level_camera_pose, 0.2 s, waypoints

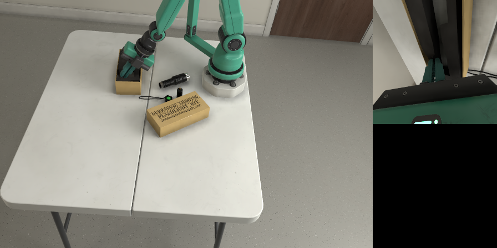R -168 855 986, -54 84 -7, 84 55 3, 4. Camera 920, 6 75 66, 100 -7 0
R458714496446584493584555503004

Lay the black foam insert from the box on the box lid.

hold
